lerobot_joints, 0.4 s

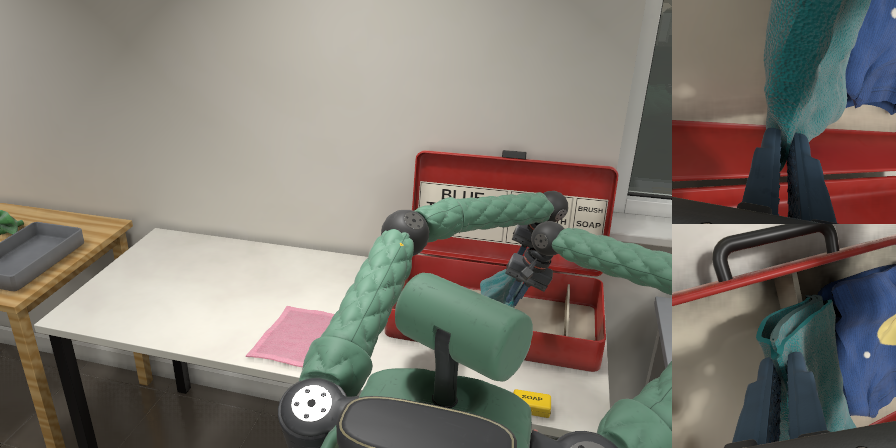R joints 109 40 -103 103 114 -68 59, 769 -71 152, -1 35 -94, 0 94 35, 8. L joints 109 -1 -117 51 107 -96 46, 970 -70 152, 0 34 -94, -1 94 34, 7. Torso joints 458. Base. Camera -819 -126 1146, 85 30 -44, 32 -95 -3
{"right_j1.pos": 108.5, "right_j2.pos": 40.0, "right_j3.pos": -102.5, "right_j4.pos": 103.5, "right_j5.pos": 113.8, "right_j6.pos": -68.3, "right_j7.pos": 58.9, "right_grip.pos": 7, "left_j1.pos": 108.8, "left_j2.pos": -1.5, "left_j3.pos": -116.7, "left_j4.pos": 50.9, "left_j5.pos": 107.3, "left_j6.pos": -96.2, "left_j7.pos": 46.3, "left_grip.pos": 7, "t1.pos": 457.6, "forward.pos": 0.0, "left.pos": 0.0, "turn_left.pos": 0.0}

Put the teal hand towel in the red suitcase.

{"right_j1.pos": 105.6, "right_j2.pos": 43.3, "right_j3.pos": -101.3, "right_j4.pos": 104.5, "right_j5.pos": 114.4, "right_j6.pos": -65.3, "right_j7.pos": 56.1, "right_grip.pos": 5, "left_j1.pos": 107.2, "left_j2.pos": -5.4, "left_j3.pos": -118.4, "left_j4.pos": 47.0, "left_j5.pos": 105.4, "left_j6.pos": -98.7, "left_j7.pos": 46.0, "left_grip.pos": 4, "t1.pos": 457.7, "forward.pos": 0.0, "left.pos": -0.1, "turn_left.pos": 0.0}
